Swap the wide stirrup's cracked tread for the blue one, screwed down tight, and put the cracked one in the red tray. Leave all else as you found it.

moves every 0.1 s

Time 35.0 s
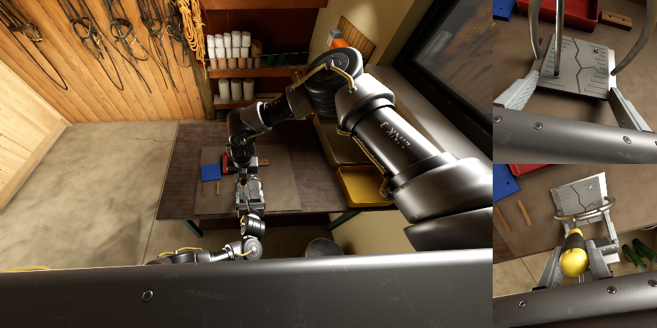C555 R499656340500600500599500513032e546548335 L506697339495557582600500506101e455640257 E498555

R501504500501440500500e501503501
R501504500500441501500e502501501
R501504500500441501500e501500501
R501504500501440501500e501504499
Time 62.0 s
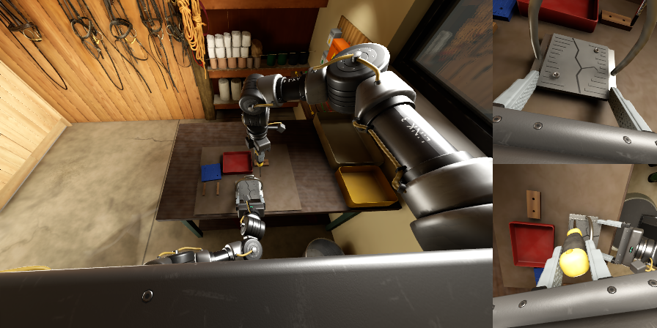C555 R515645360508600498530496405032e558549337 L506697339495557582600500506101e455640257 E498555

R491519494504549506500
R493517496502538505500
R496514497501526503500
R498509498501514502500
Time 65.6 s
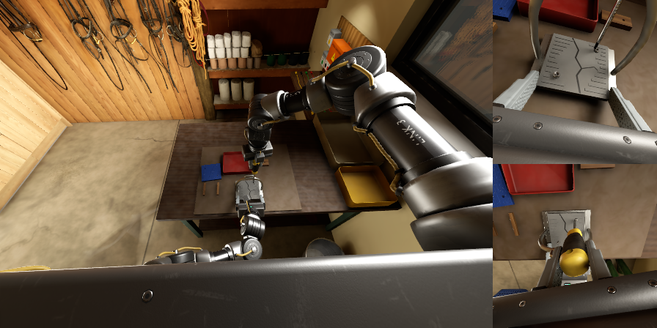C555 R512656357498600500593502536032e558549337 L506697339495557582600500506101e455640258 E498555

R505507501500439498500e496503500
R505507501501440498500e498504500
R504507502501439498500e497505500
R504507502501440498500e495503499
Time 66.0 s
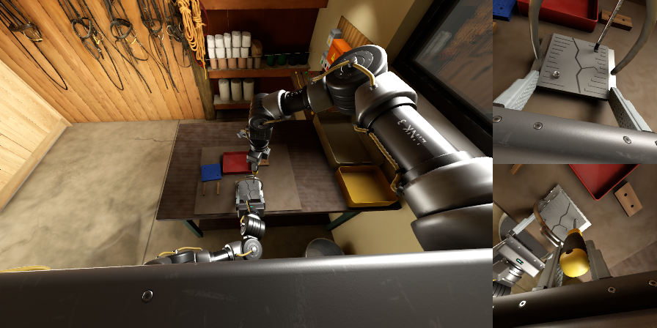C555 R513655357498600499531502595032e559548338 L506697339495557582600500505101e455640258 E498555

R503507503502439498500e495503501
R503507503502439499500e497503501
R503507504502440499500e498504500
R503507505502444499500e498505501
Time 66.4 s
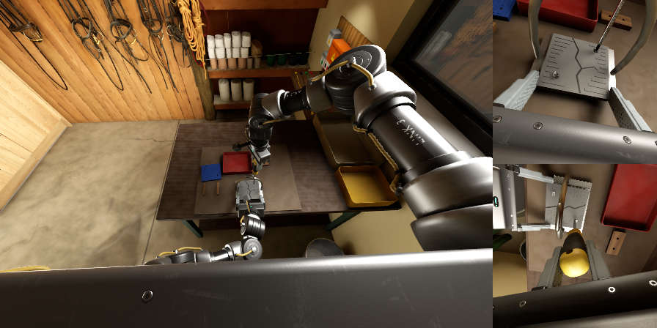C555 R513655358499600499447501585032e558548338 L506697339495557582600500506101e455640258 E498555

R503507504502464499500
R502507503502486499500
hold
hold
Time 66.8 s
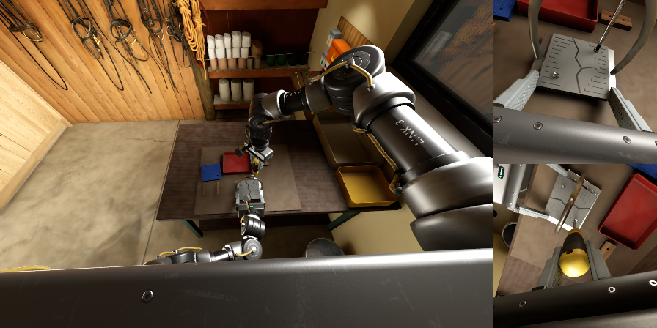C555 R513656358499600499430500571032e558549338 L506697339495557582600500506101e455640258 E498555

R502503502
R502499502502504499500
R502497501501523499500
R501495499500544500500
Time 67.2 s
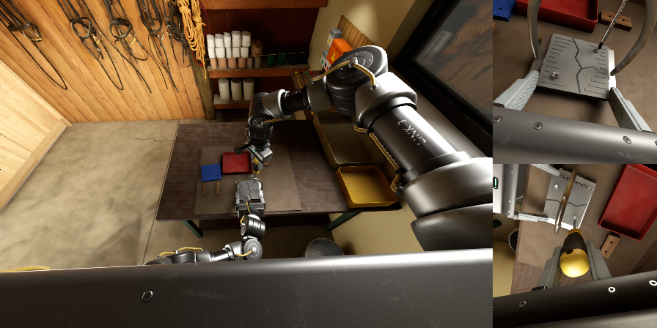C555 R514655358500600500448500586032e559549337 L506697339495557582600500506101e455640257 E498555

R500496497500555500500
R500499497500557500500
R500500498500557500500
R499500498500557500500
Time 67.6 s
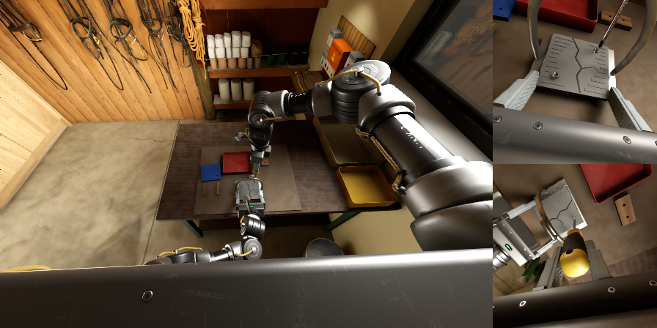C555 R514654357500600500530500595032e563555337 L506697339495557582600500506101e455640257 E498555

R498500498500557500500
R498500497500557500500
R498500498500557500500
R498500499500557500500e501506499
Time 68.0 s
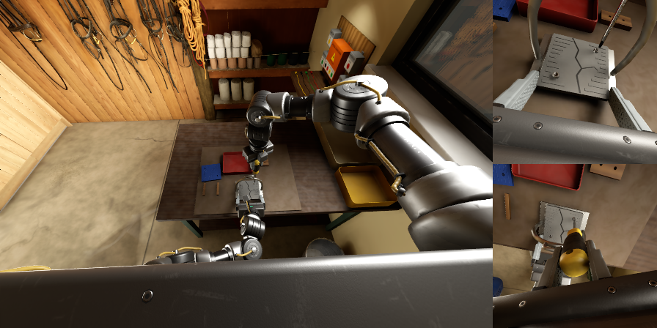C555 R513654356500600500592500539032e565561337 L506697339495557582600500506101e455640257 E498555

R498500500500557500500e498502500
R497499500500557500500e497498500
R497500500500556500500e496500500
R498500501500557500500e497499500
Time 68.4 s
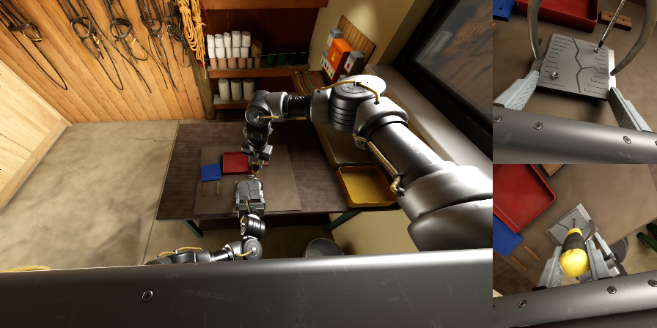C555 R512654356500600500590500457032e564561337 L506697339495557582600500506101e455640257 E498555

R498500501500557500500
R498499502500557500500e499501499
R499500502500557500500e497499500
R500500502500557500500e499498500
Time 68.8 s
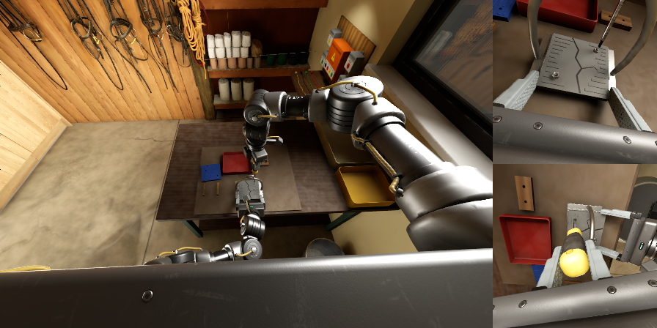C555 R511654357500600500526500403032e562562336 L506697339495557582600500506101e454640257 E498555

R500500502500556500500e499498500
R500499502500553500500e499500500
R500499501500534500500
hold
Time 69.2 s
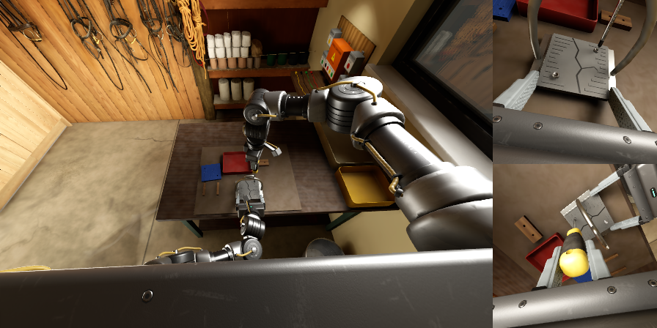C555 R511654358500600500466500406032e562562336 L506697339495557582600500505101e455640257 E498555

R501500500500502500500
hold
hold
R499501501500515500500e498499500
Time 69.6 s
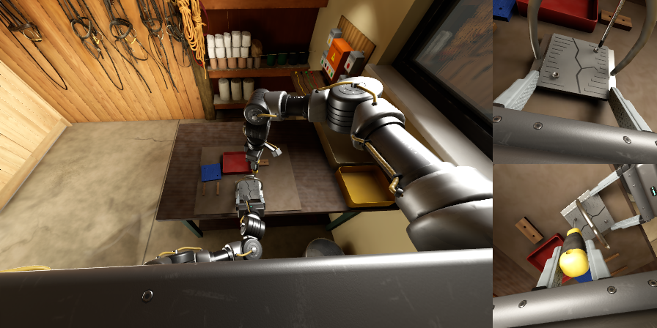C555 R512654358500600500463500407032e562562336 L506697339495557582600500506101e454640257 E498555

R499503502500530500500e499499499
R500502502500535500500
R501501501500535500500e503501499
R502500500500536500500e502498500
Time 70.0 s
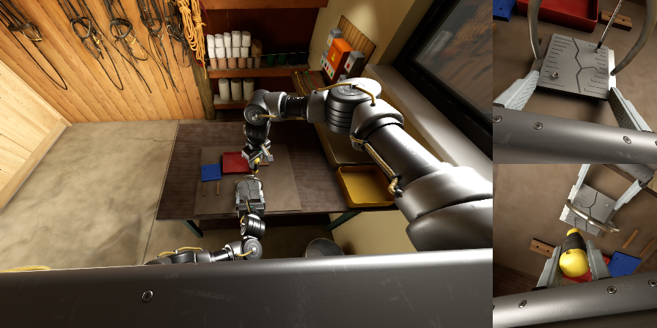C555 R512655359500600500421500438032e562563336 L506697339495557582600500506101e455640257 E498555

R502499501500535500500
R502500501500535500500
R502501500500533500500
R501502500500521500500
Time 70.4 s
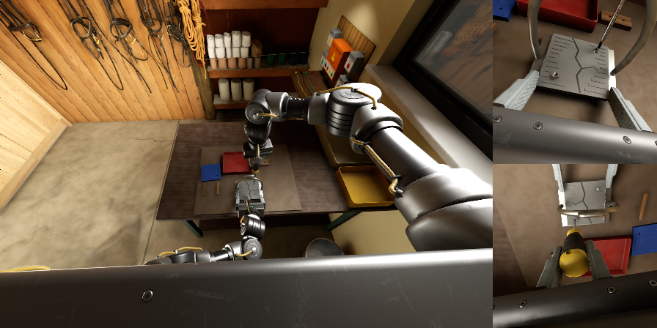C555 R513655359500600500402500483032e563565336 L506697339495557582600500506101e455640257 E498555

R500504499
R500505499
R499507500500496500500
R498507500500475500500e498496500
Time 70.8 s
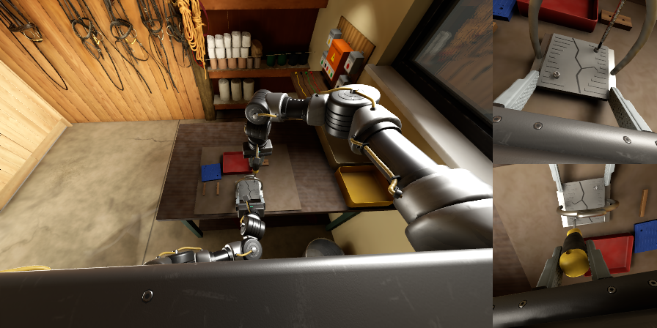C555 R512656360501600500402501480032e563566337 L506697339495557582600500506101e455640258 E498555

R498507499500452501500e497491502
R498507498500442501500e497489502
R498507497500440500500e495489501
R498507497499439500500
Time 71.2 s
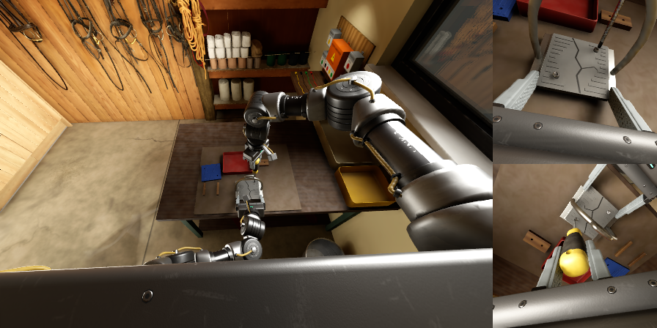C555 R512656359500600501450501414032e561560337 L506697339495557582600500506101e455640258 E498555

R499507497499440500500
R500507496499439500500
R501507496499439500500
R501507496498439499500
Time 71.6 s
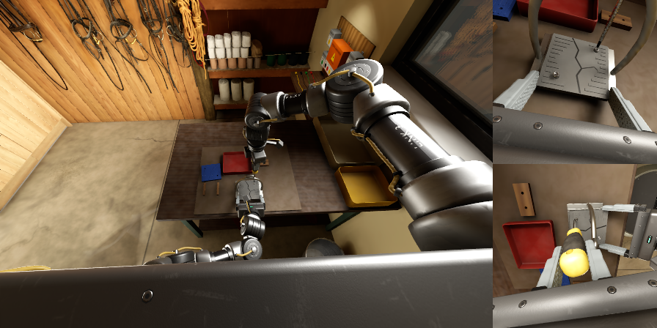C555 R511656358500600501535502406032e560554338 L506697339495557582600500506101e455640258 E498555

R501507496499439499500
R502507496499439499500 L500500501
R503507496498439499500
R503507497498439499500e495497500
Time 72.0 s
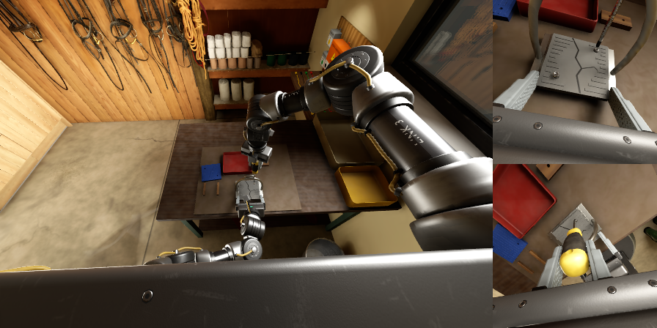C555 R512656358499600502595501468032e557549337 L506697339495557582600500506101e455640258 E498555

R504507498498439499500e501506501
R504507498498439499500e501506501
R504507498499439499500e501505501
R504507499499439499500e499503500
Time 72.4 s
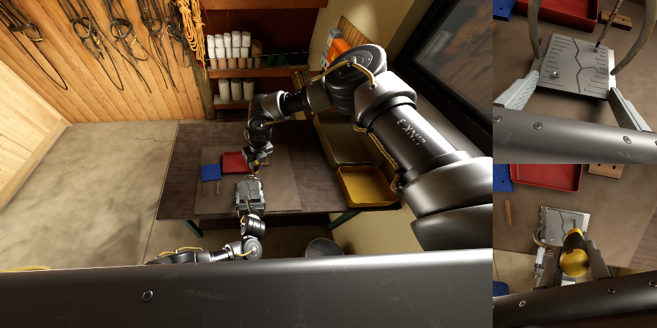C555 R513655357499600502584500554032e558548337 L506697339495557582600500506101e455640258 E498555

R504507500499439499500e500504501
R503507500499440498500e498506500
R503507501499439498500e498507500
R503507501499439498500e496504500
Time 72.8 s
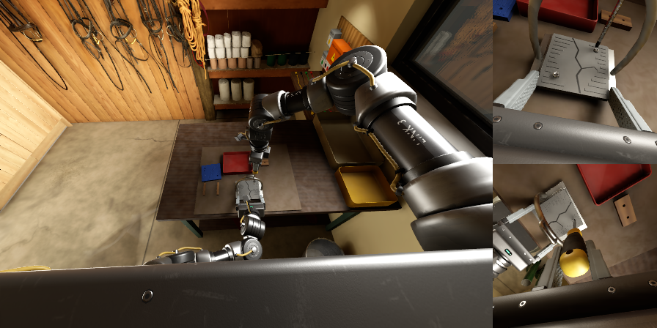C555 R513655358499600501512499599032e559548337 L506697339495557582600500506101e455640258 E498555

R503507501499440499500e498505501
R503507502499439498500e496506500
R503506502499443498500e494502500
R503506501499464498500e494502500
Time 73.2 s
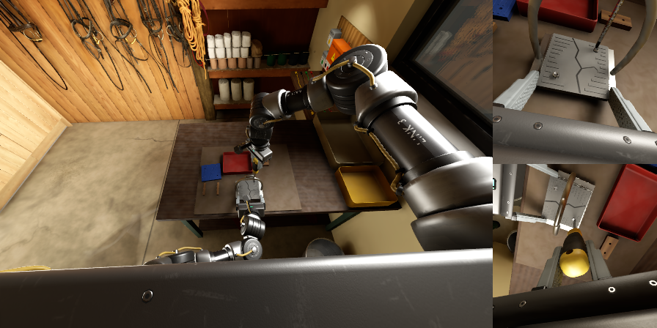C555 R513655359498600500435499576032e559548337 L506697339495557582600500506101e455640258 E498555

Re495503501
R503506499500497498500
hold
hold
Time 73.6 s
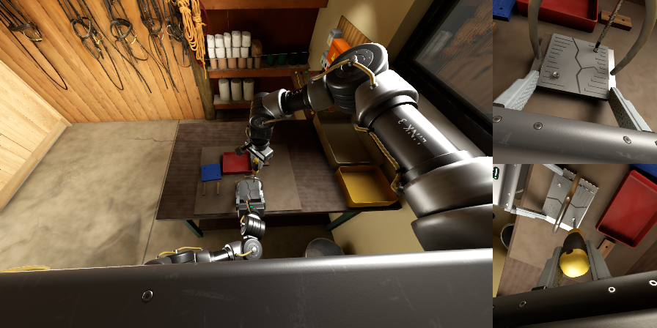C555 R513655359498600500432499573032e559548337 L506697339495557582600500506101e455640258 E498555

R503502500
R503499500499503498500
R502497499499523499500
R501495497500545500500
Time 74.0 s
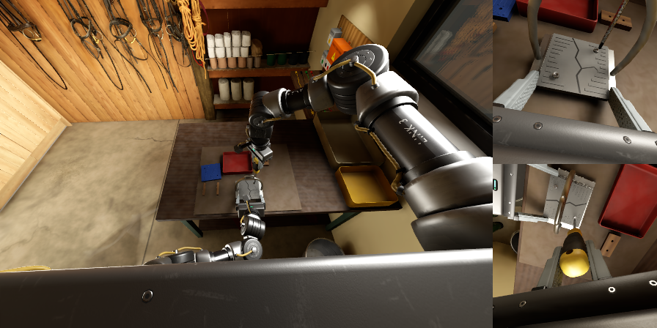C555 R514654358500600500451500587032e559548337 L506697339495557582600500506101e455640257 E498555

R501497496500555500500
R500499497500556500500
R499500497500557500500
R498500497500557500500
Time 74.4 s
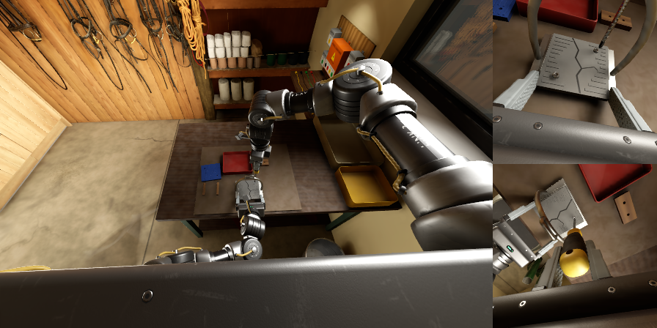C555 R514654357500600500533500594032e563554337 L506697339495557582600500506101e454640257 E498555

R498500497500557500500
R498500497500557500500
R498499498500557500500
R497500499500557500500e499508499
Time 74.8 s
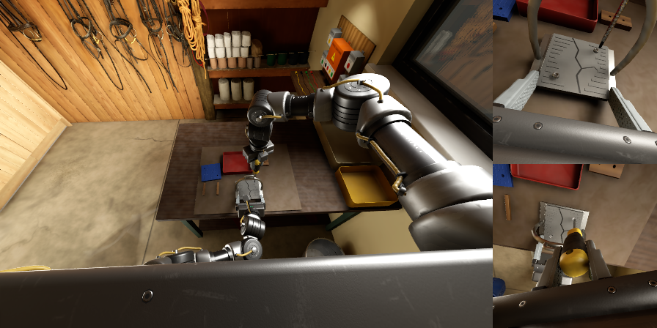C555 R513654356500600500593500537032e565561337 L506697339495557582600500506101e454640257 E498555

R497500499500557500500e496502500
R496500500500557500500e496498500
R497500501500557500500e496500500
R497499502500557500500e495499500
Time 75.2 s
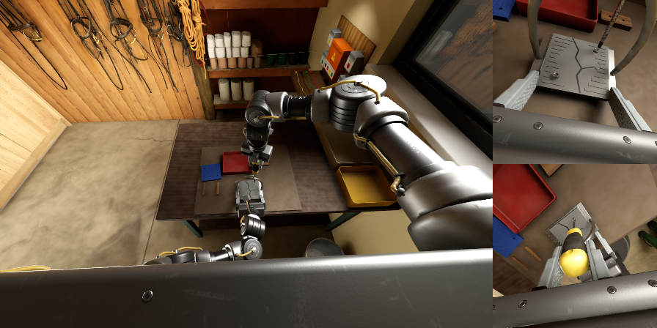C555 R512654356500600500589500454032e564561337 L506697339495557582600500506101e455640257 E498555

R498499502500557500500e496500500
R498500502500557500500e496500500
R499500502500557500500e497500500
R499499503500557500500e500500499
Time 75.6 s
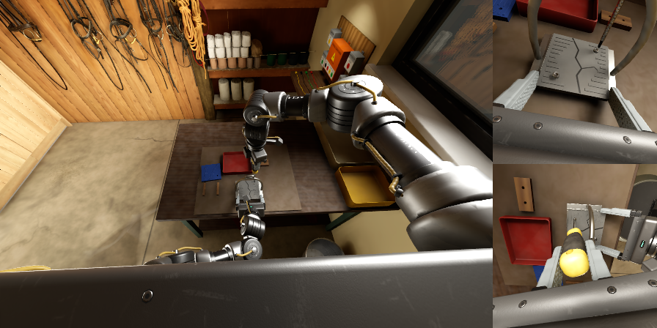C555 R511654357500600500524500403032e562561336 L506697339495557582600500506101e455640257 E498555

R500500503500556501500e501500500
R501500502500554500500e499500500
R501499502500534500500
hold
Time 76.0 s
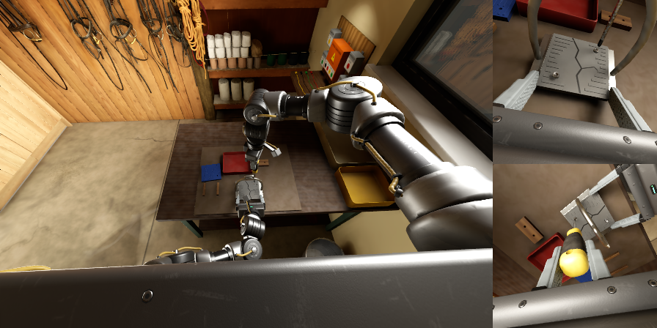C555 R511654358500600500463500407032e562562336 L506697339495557582600500506101e455640257 E498555

hold
R500500499500500500500
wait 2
R500502501500514500500
R501503501500529500500e497500501
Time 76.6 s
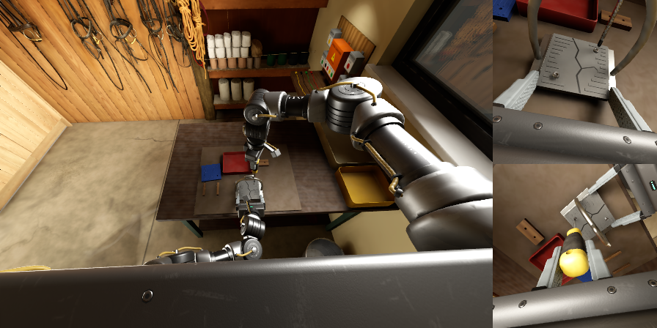C555 R511655358500600500456500410032e562563336 L506697339495557582600500506101e455640257 E498555

R501502501500535500500
R501500501500535500500e501502500
R502500501500534500500e501499500
R502500501500534500500
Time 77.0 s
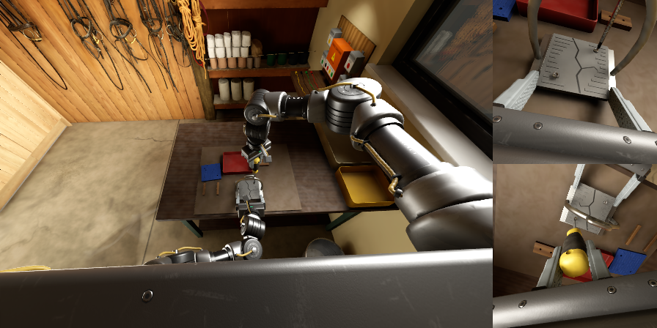C555 R512655359500600500417500444032e562562336 L506697339495557582600500506101e455640257 E498555

R502500500500535500500e503504499
R502501500500532500500
R501502501500520500500
R500504500
